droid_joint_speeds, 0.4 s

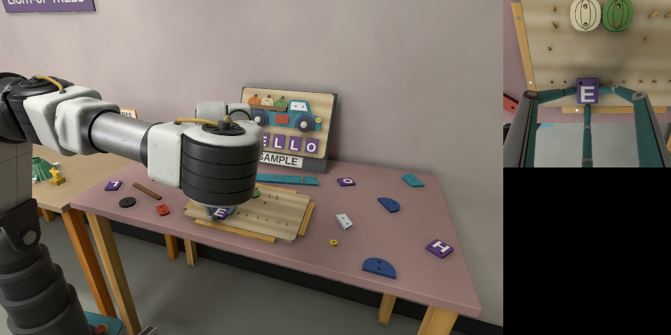R joints 100 111 -105 127 -98 83 -35, 264 -443 25, 0 0 -100, -62 -78 0, 43, tips 0 -29 199, 27 16 200, -20 12 198. Torso joints 299. Base. Camera -399 -701 546, 86 20 -47, 22 -97 -1

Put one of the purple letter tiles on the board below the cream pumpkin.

[-0.01, 0.00, 0.00, 0.00, 0.00, -0.01, 0.00, 0.84, 0.000, -0.003, 0.001, 0.003, 0.004, 0.000, 0.000, 0.000, 0.000, 0.000, 0.000, 0.000, 0.000]
